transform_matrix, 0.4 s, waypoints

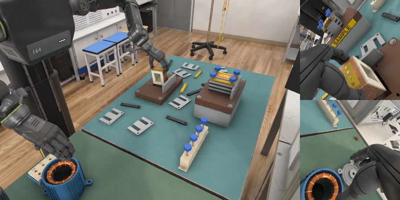R 452 -289 183, 0 0 -100, 93 37 0, 81, tips 13 -10 103, 18 89 104, 3 90 105, -11 90 102, -24 88 86. L 411 344 115, 11 11 -99, -99 0 -11, 56, tips 13 -5 105, 19 -74 106, 5 -74 105, -9 -36 47, -18 -35 42. Base. Camera 886 -479 617, -44 68 -58, 85 53 -3
right matrix: -0.373 0.928 -0.001 0.452 0.928 0.373 0.000 -0.289 0.001 -0.001 -1.000 0.183; gripper: 0.081; thumb: 0.013 -0.010 0.103; index: 0.018 0.089 0.104; middle: 0.003 0.090 0.105; ring: -0.011 0.090 0.102; little: -0.024 0.088 0.086
left matrix: 0.010 -0.994 0.105 0.411 -0.994 0.002 0.110 0.344 -0.109 -0.106 -0.988 0.115; gripper: 0.056; thumb: 0.013 -0.005 0.105; index: 0.019 -0.074 0.106; middle: 0.005 -0.074 0.105; ring: -0.009 -0.036 0.047; little: -0.018 -0.035 0.042
base: 0.000 0.000 0.000

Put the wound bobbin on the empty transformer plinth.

right matrix: -0.373 0.928 -0.001 0.452 0.928 0.373 0.001 -0.289 0.002 0.000 -1.000 0.184
left matrix: 0.002 -0.994 0.111 0.410 -0.990 0.013 0.138 0.344 -0.139 -0.111 -0.984 0.105; gripper: 0.042; thumb: 0.012 -0.032 0.101; index: 0.019 -0.062 0.106; middle: 0.005 -0.060 0.103; ring: -0.009 -0.036 0.046
